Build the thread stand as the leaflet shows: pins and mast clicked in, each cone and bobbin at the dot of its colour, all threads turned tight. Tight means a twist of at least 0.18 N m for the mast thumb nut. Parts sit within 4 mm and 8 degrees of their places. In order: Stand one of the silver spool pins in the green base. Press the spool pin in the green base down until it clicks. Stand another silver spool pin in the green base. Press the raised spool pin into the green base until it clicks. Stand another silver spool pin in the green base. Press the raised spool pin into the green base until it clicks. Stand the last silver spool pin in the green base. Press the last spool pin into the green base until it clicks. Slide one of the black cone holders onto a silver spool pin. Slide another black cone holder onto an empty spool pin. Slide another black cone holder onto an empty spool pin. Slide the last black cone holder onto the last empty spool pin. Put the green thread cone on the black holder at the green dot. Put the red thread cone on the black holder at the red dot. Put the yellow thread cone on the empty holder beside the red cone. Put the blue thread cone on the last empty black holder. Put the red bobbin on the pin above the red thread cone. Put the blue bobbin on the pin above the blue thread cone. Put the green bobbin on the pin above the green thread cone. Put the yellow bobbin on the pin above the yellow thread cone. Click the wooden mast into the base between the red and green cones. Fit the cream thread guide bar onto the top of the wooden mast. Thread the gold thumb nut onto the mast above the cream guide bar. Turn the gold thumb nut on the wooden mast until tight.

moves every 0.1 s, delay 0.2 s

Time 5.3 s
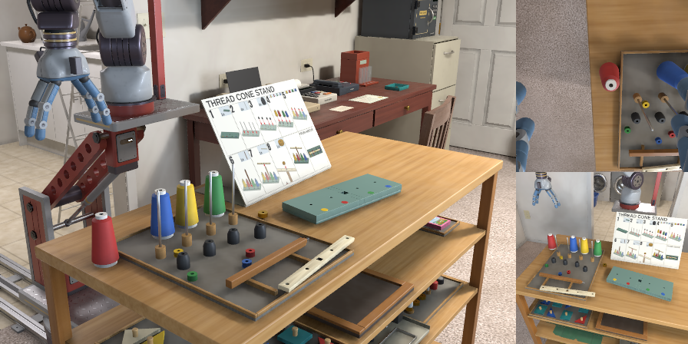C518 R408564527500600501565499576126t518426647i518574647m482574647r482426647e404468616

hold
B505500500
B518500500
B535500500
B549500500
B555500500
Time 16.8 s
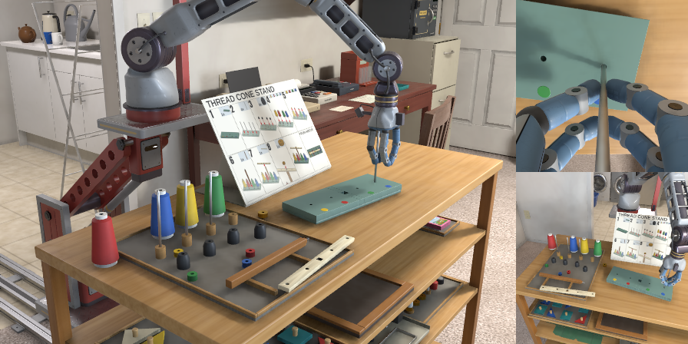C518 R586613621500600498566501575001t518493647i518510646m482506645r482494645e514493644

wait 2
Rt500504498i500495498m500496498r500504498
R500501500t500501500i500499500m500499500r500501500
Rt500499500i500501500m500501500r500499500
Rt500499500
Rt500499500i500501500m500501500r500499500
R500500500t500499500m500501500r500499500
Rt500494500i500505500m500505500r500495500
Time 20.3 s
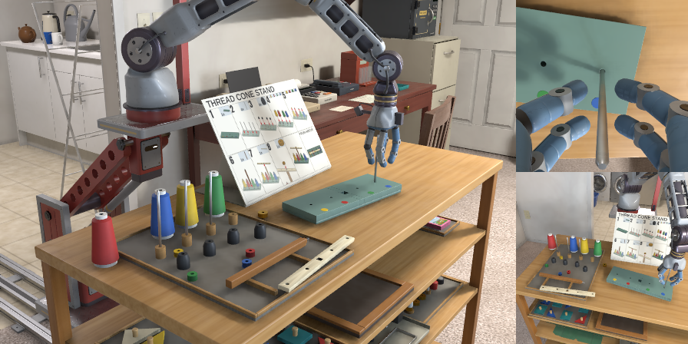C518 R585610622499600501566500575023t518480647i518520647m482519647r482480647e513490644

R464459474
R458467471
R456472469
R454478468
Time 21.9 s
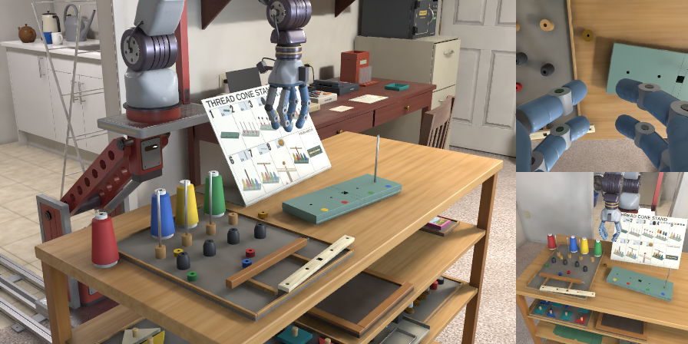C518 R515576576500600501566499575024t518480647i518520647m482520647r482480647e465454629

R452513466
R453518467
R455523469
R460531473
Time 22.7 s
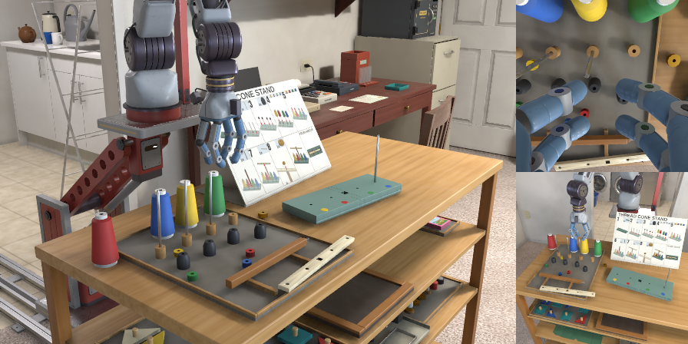C518 R479592552500600501566499575024t518480647i518520647m482520647r482480647e452460611

R500545500
R500533500
R500521500
R500509500
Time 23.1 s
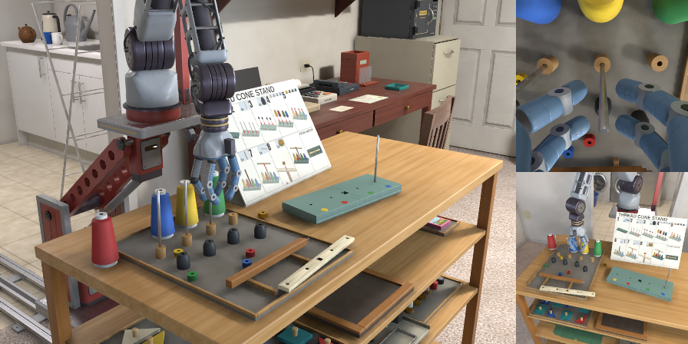C518 R477612551500600501566499575024t518480647i518520647m482520647r482480647e456471600

R500503500
hold
hold
hold
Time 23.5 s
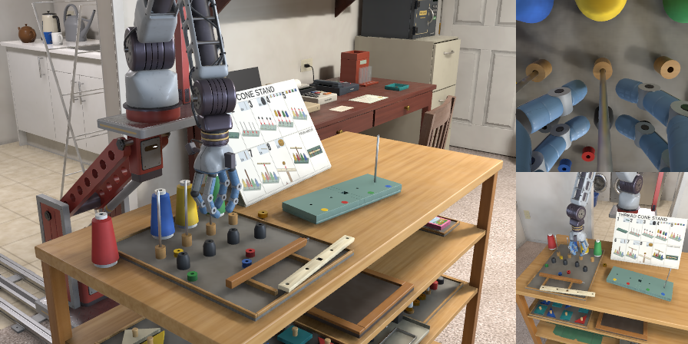C518 R477618551500600501566500575024t518480647i518520647m482520647r482480647e457475597

R500500501t500504500i500496500m500496500r500504500
R500500501500501500500t500503499i500496499m500496499r500504499
Rt500506498i500491497m500490497r500509497
Rt500502500i500498500m500498500r500502500
Rt500503501i500497501m500497501r500503501
Rt500502501i500498501m500498501
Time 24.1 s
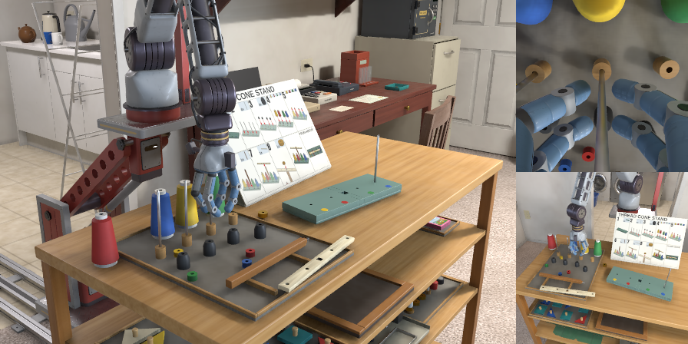C518 R477618551500600501566500575018t518483646i518517646m482517646r482483646e457475597

Rt500504500i500496500m500496500r500504500
Rt500505500i500495500m500495500r500505500
Rt500505500i500496500m500495500r500505500
Rt500505500i500495500m500495500r500505500
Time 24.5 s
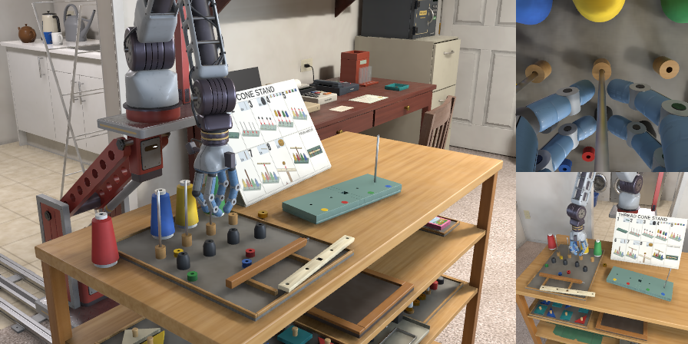C518 R477617551500600501566500575008t518487646i518512646m482512646r482488647e457475597

Rt500499500i500500499m500495500r500505500
Rt500503498i500495497m500497498r500504498
Rt500507497i500490496m500492496r500508496
Rt500508497i500490496m500491495r500509495
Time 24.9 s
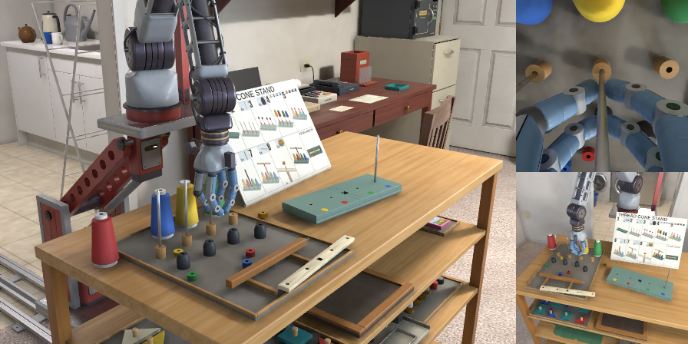C518 R477617551500600501566500575003t518491647i518510647m482507647r482493647e457475597

Ri500490496
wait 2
R500493500
R500484500
R500473500
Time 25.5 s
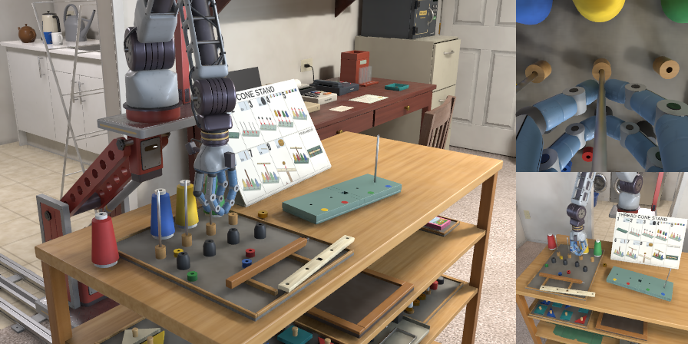C518 R477618551500600501566500575001t518492646i518509646m482506646r482494646e457475597

R502468501
R511469507
R523475514
R537482523
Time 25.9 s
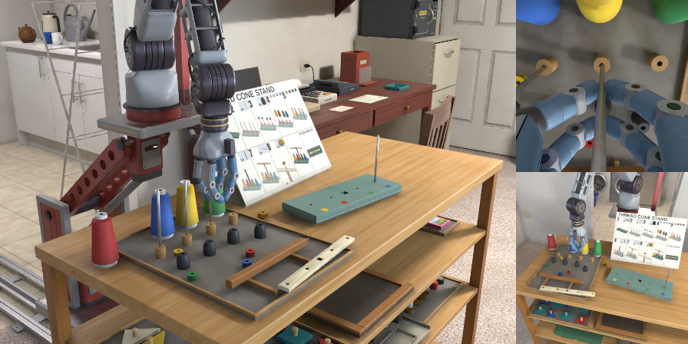C518 R477608551500600501566500575001t518492646i518509646m482506646r482494646e455469602

R545486528
R550490531
R551492532500500499500
R551495533
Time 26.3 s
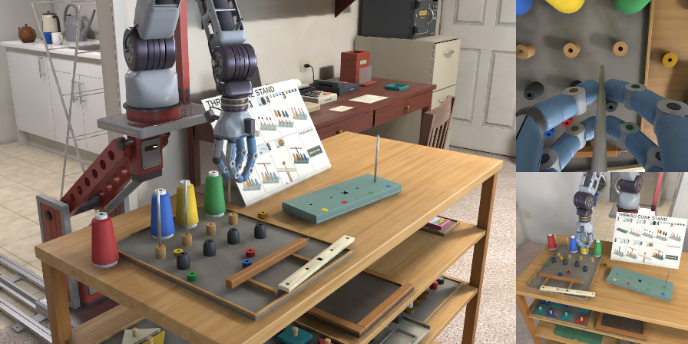C518 R490600559499600500566500575001t518492646i518509646m482506646r482494646e460464610

R552496532
R552498532
R552499532500500499500
R551500532
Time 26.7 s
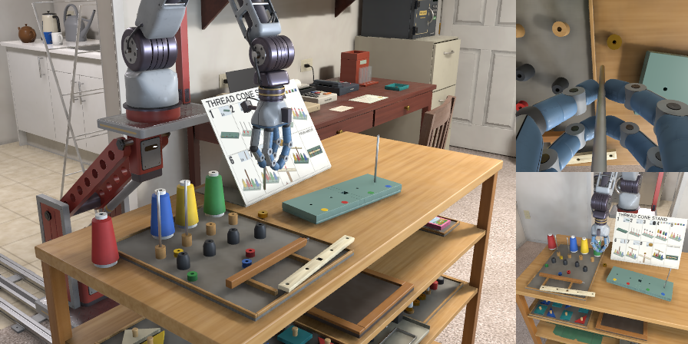C518 R511598571500600500566500575001t518492646i518509646m482506646r482494646e470463618

R551501532
R551502532500500499500
R551504533
R551506532
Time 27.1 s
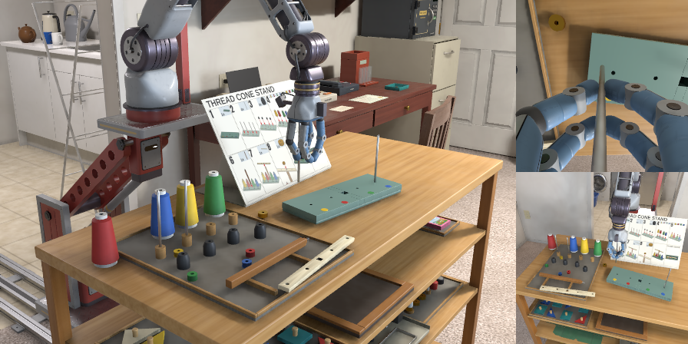C518 R532598584500600500566500575001t518492646i518509646m482506646r482494646e481466625

R552507532500500499500
R551509532
R549512531
R543516527500500499500
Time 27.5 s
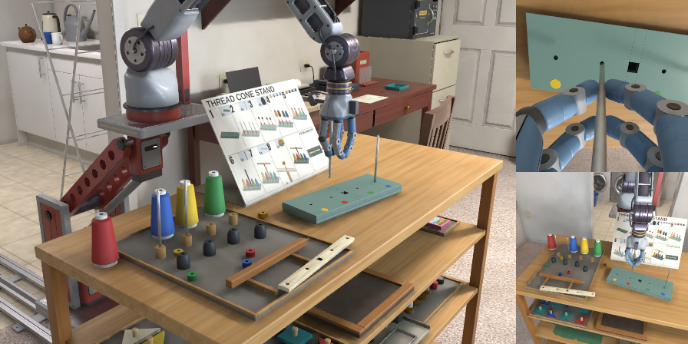C518 R553600596500600499567500575001t518492646i518509646m482506646r482494646e493472632

R535518522
R521517514
R510515506
R503509501
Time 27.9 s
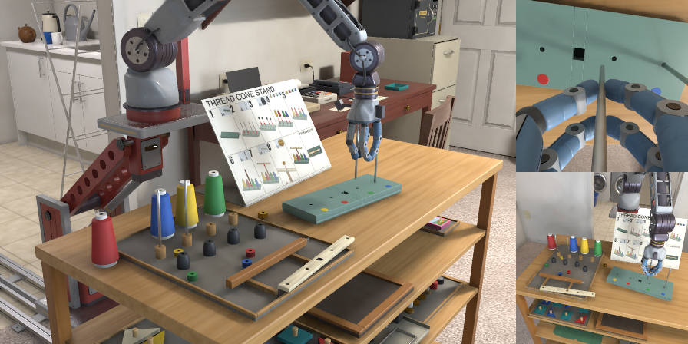C518 R571606607501600499567500575001t518492646i518509646m482506646r482494646e504482637

hold
hold
hold
hold
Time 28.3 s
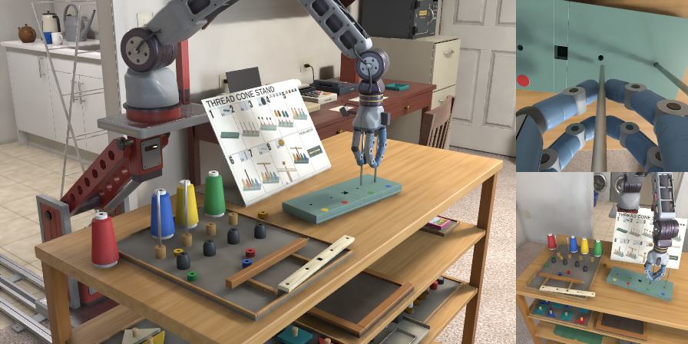C518 R573610608501600499567500575001t518492646i518509646m482506646r482494646e506485637

R498501501
R496503502499500501500
R496503503
R498503503500500501500
R499503501
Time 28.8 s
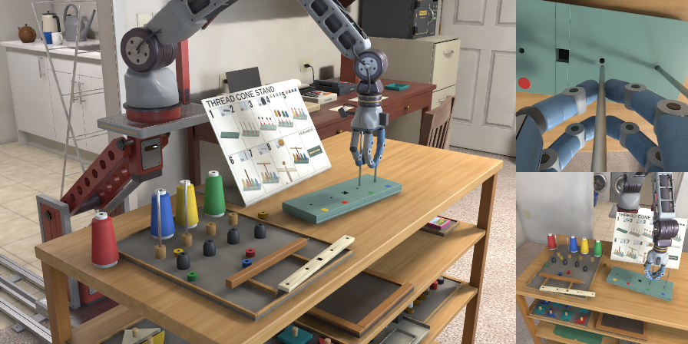C518 R572610609501600498567501575001t518492646i518509646m482506646r482494646e506485637

R499504500
R500504500
R500505500
R500505500
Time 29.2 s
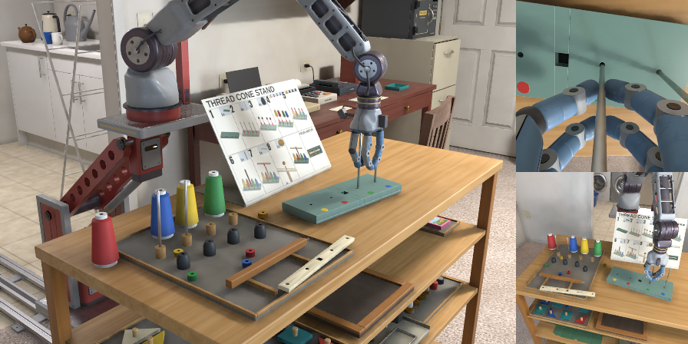C518 R572612609500600499567501575001t518492646i518509646m482506646r482494646e507485637

R500505500
hold
hold
hold
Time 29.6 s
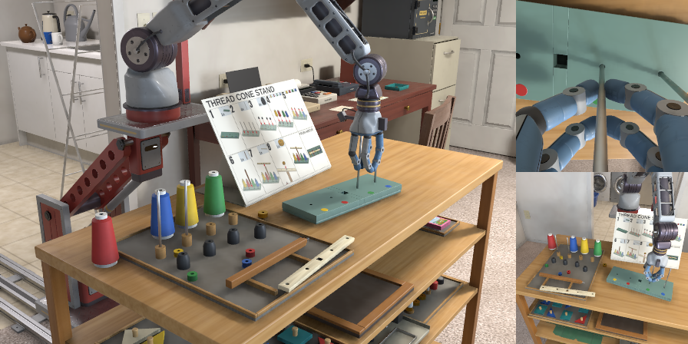C518 R572614609500600499567501575001t518492646i518509646m482506646r482494646e507486637

Rt500504498i500495498m500496498r500504498
Rt500501500i500499500m500499500r500501500
Rt500499500i500501500m500501500r500499500
Rt500499500
Rt500499500i500501500m500501500r500499500
Rt500499500i500501500m500501500r500499500
Rt500495500i500505500m500505500r500495500
Rt500494500i500506500m500507500r500493500
Ri500504500m500507500
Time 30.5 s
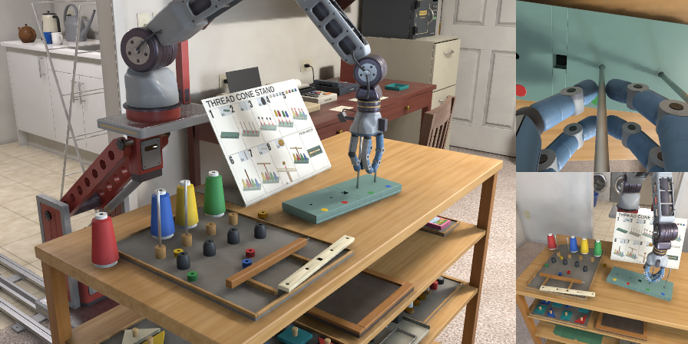C518 R572614610500600499567501575006t518489647i518511647m482508646r482492646e508487637

Rr500496500
hold
hold
hold
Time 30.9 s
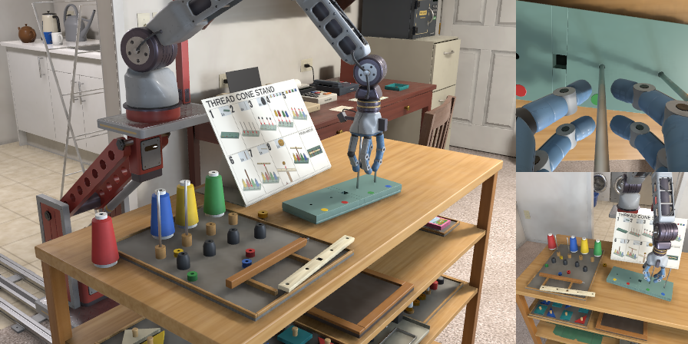C518 R572614610500600499567501575016t518484647i518516647m482515646r482485646e508487637

hold
R499504501501500501500t500498500i500502500m500502500r500497500
R497508502
R498509502501500501500
R499507501
R500506500
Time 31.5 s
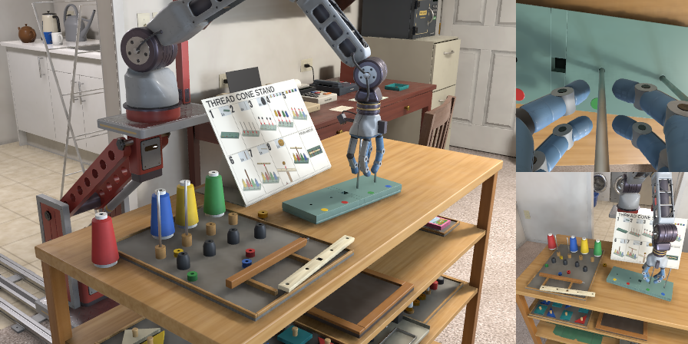C518 R571616610499600500567501575019t518482647i518517647m482517646r482482646e508487637

R499507500
R499509501
R499510501
R499511501
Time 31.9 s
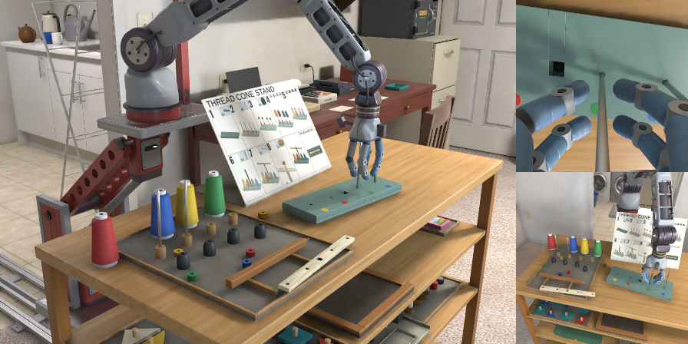C518 R571618610499600500567501575020t518482647i518518647m482517646r482482646e509489636

R499512500
hold
hold
R498500501
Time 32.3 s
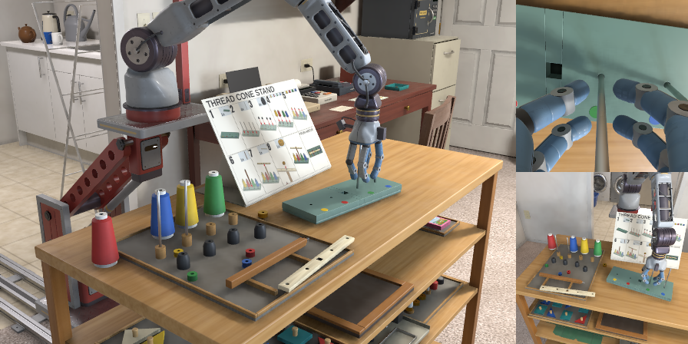C518 R571620610499600500567500575020t518482647i518518647m482518646r482482646e510490636

R498491501t500498500i500502500m500502500r500498500
R499473500
R498456498i500502500
R491446493
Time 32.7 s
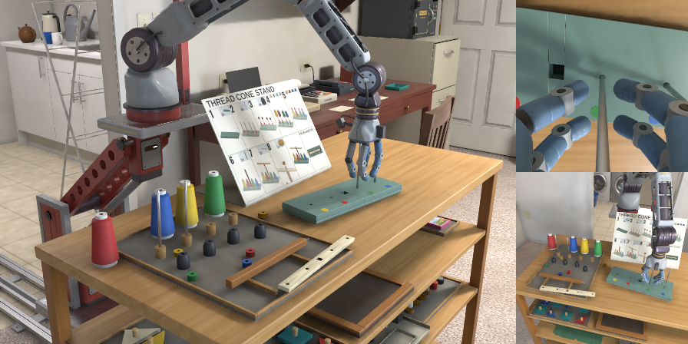C518 R571617610499600500567501575021t518481647i518519647m482518646r482481646e509489636

R482447486m500501500
R472453479
R464460474
R459468470
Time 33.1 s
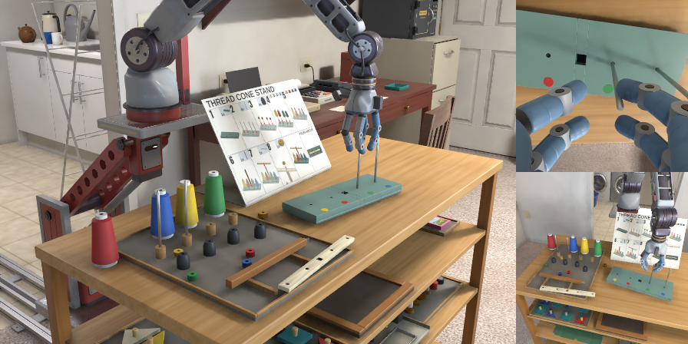C518 R566597607499600500567500575024t518480647i518520647m482520646r482480646e500477638

R457472468
R455478467
R454481466
R452485465
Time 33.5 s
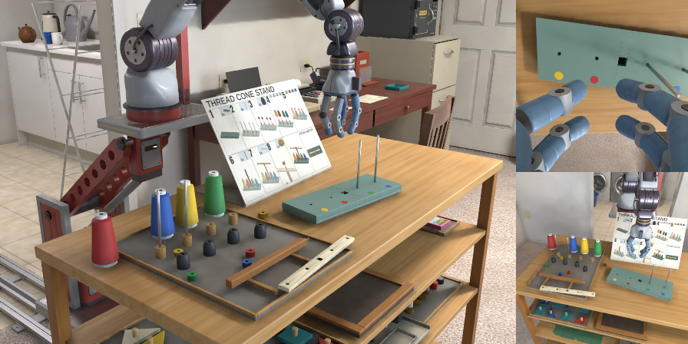C518 R549584595500600500566500575024t518480647i518520647m482520646r482480646e487465635

R452487465
R451490465
R452492464
R451495464
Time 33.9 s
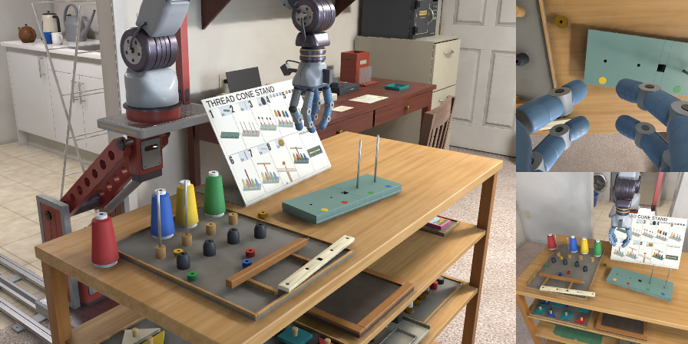C518 R530578582500600500566500575024t518480647i518520647m482520646r482480646e474458631

R451496464
R451499464
R452501464
R451504464
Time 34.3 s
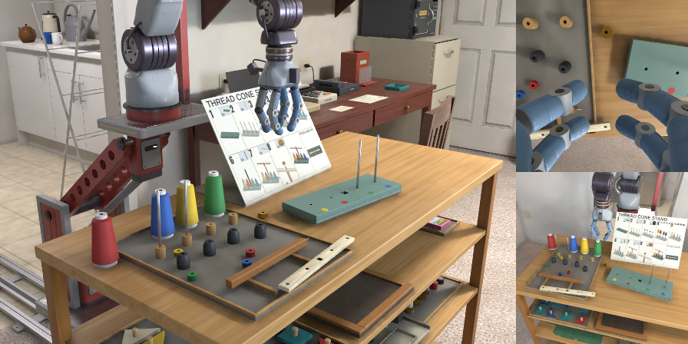C518 R510576568500600501567500575024t518480647i518520647m482520646r482480646e464455626

R451506464
R452509464500501500500
R453513465
R453518466
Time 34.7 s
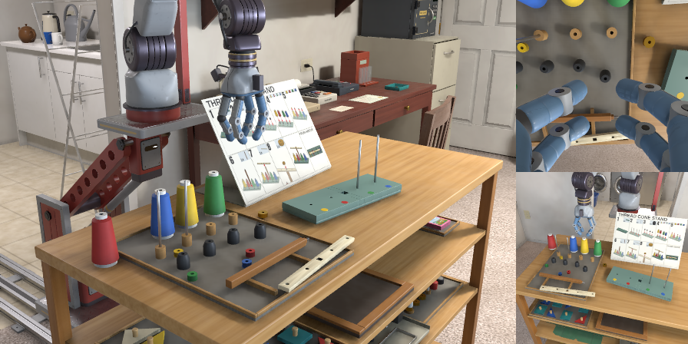C518 R490578554500600501567499575024t518480647i518520647m482520646r482480646e455456619

R455523468
R461532472
R469540477
R482548486
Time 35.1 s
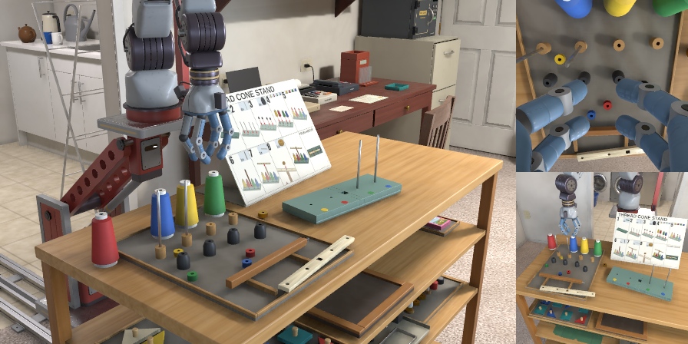C518 R471585541500600501567499574024t518480647i518520647m482520646r482480646e448460609

R492553494
R499552499
R499546500
R500533500
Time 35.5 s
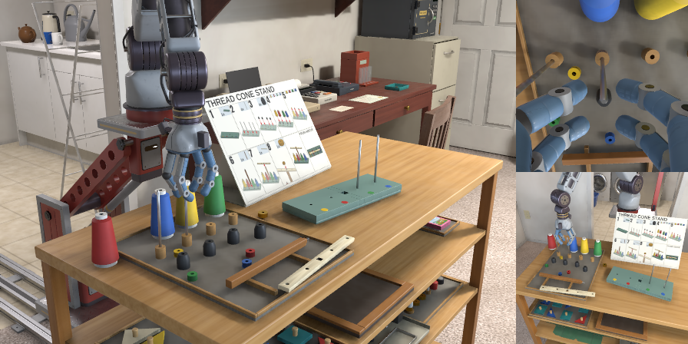C518 R465605536500600501567499574024t518480647i518520647m482520646r482480646e446470597

R500521500
R500509500
hold
hold
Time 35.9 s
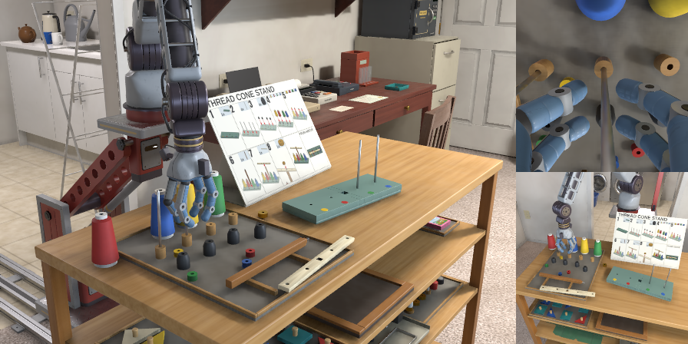C518 R464617536500600501567499574024t518480647i518520647m482520646r482480646e448479591

R500501502t500502500i500498500m500499500r500501500
R500501503t500505500i500495500m500496500r500504500
Rt500505500
Rt500505500i500495500m500496500r500504500
Rt500505500i500495500m500496500r500504500
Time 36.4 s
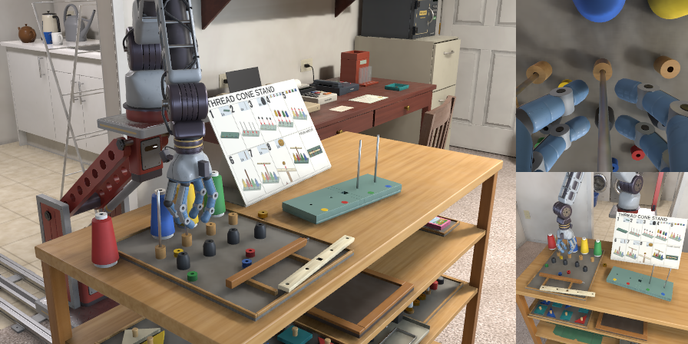C518 R464618537500600501567499574020t518482647i518518647m482519646r482481646e448479591

Rt500505500i500495500m500496500r500504500
Rt500505500i500495500m500496500r500504500
Rt500505500i500495500m500496500r500504500
Rt500506500i500495500m500496500r500504500
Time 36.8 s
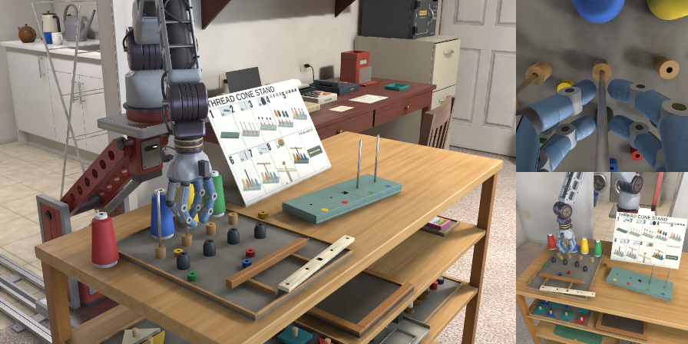C518 R464618537500600501567499574007t518489647i518512647m482514646r482486646e448479591

Rt500500499i500500499m500496500r500504500
Rm500495500r500504500
Rm500495500r500504500
Rt500502500i500498500m500499500r500501500
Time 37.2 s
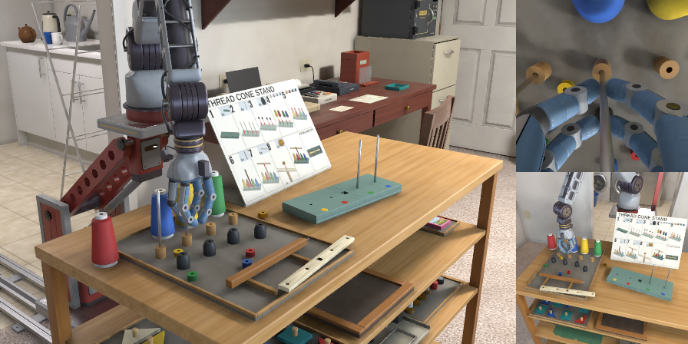C518 R464617537500600501567499574003t518492648i518511648m482509646r482491646e448479591

Rt500505499i500493498m500496498r500505498
Rt500508497i500488495m500491495r500509495
hold
Rt500508496i500489495r500509496
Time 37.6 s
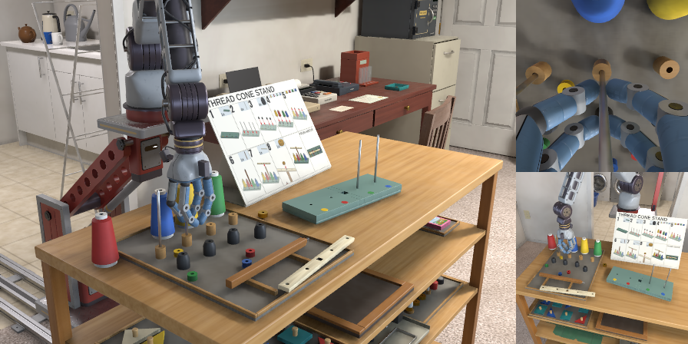C518 R464618537500600501567499574003t518492647i518511647m482507647r482493647e448479591

Rt500508497i500489496
hold
hold
R500493500
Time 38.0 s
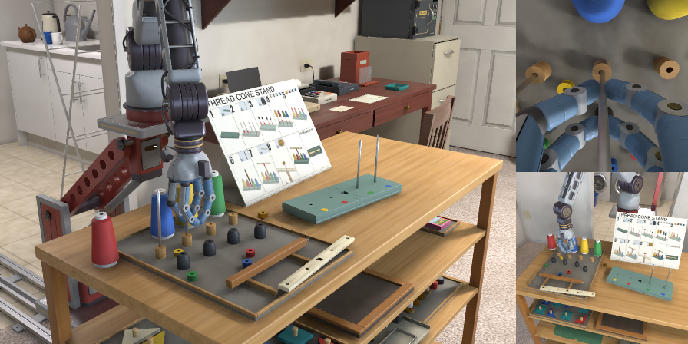C518 R464618537500600501567499574001t518492646i518510646m482506646r482494646e448479591

R500485500
R500475500
R502470501
R508470505
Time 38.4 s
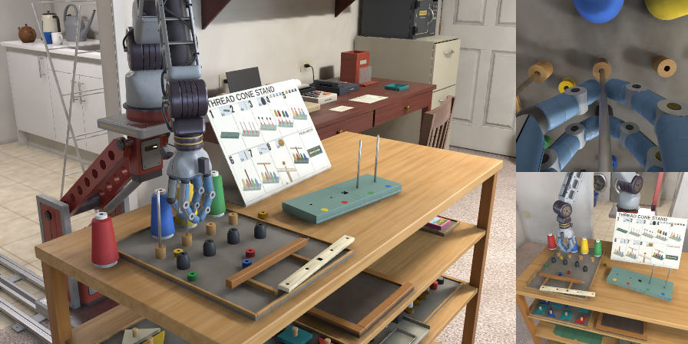C518 R464615537500600501567499574001t518493647i518510647m482506646r482494646e448477592

R518476511
R531482519
R540486527
R546489531
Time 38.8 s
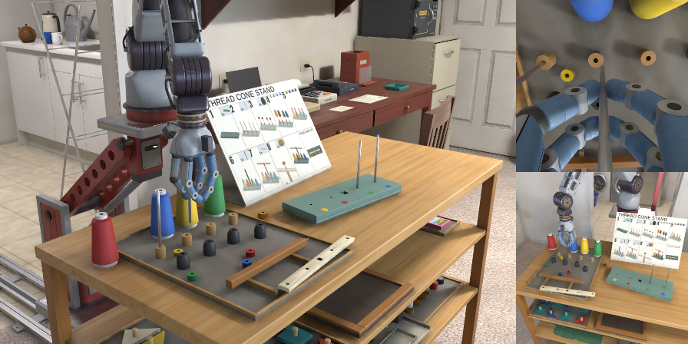C518 R468604539500600500567500574001t518493647i518510647m482506646r482494646e448470598

R548492531
R549495531
R549496531500500499500
R548497531
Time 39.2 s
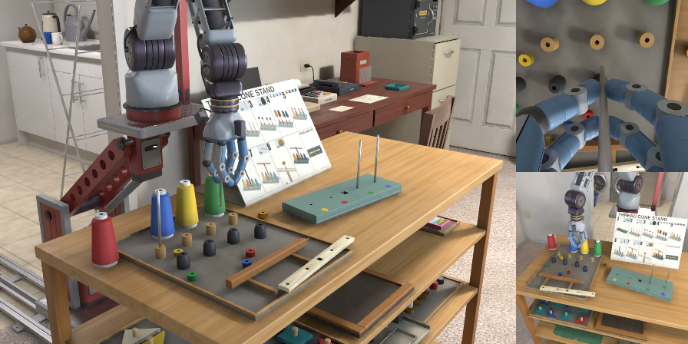C518 R485599550500600500567500574001t518493647i518510647m482506646r482494646e457466606

R548498532
R549500532
R549501532
R548503531500500499500
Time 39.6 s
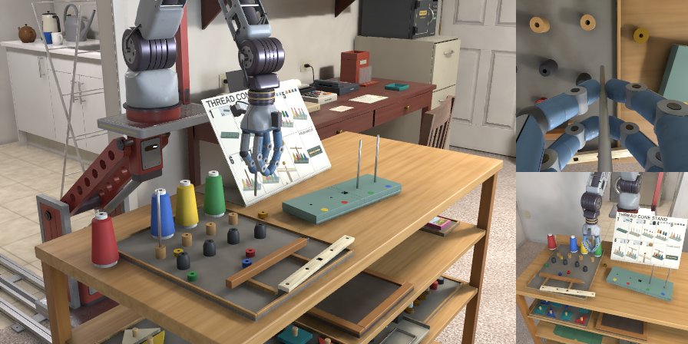C518 R505598562500600500567500574001t518493647i518510647m482506646r482494646e467465613

R548504531
R548505531
R548506531
R548509531500500499500
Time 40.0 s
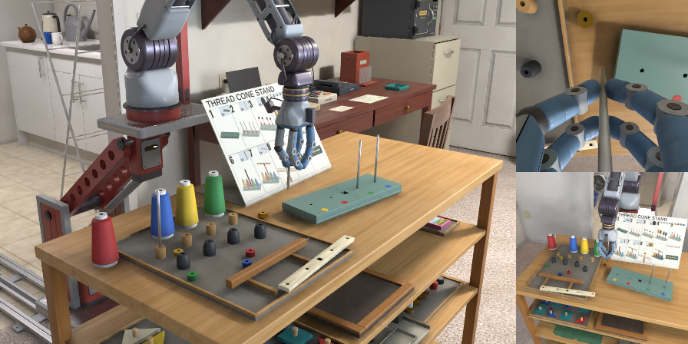C518 R525599574500600500567500574001t518493647i518510647m482506646r482494646e478467620

R546512530
R540515526
R532517521
R519517513
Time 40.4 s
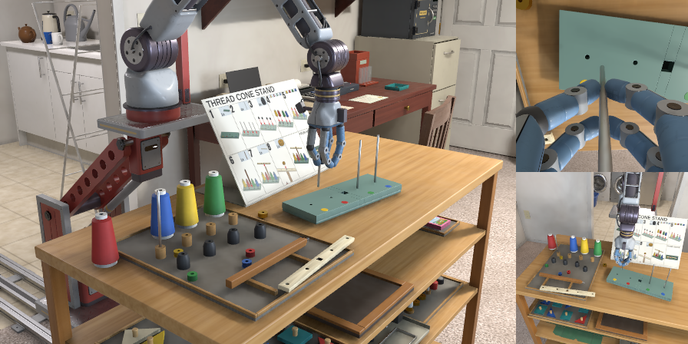C518 R544602586501600499567500574001t518493647i518510647m482506646r482494646e489473625

R509513506
R501507500
R500503500
hold
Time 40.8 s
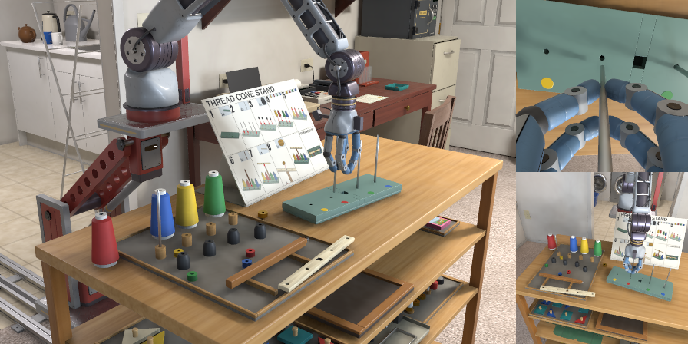C518 R553609592501600499567500574001t518493647i518510647m482506646r482494646e496478627

hold
R500500500499500500500
hold
hold
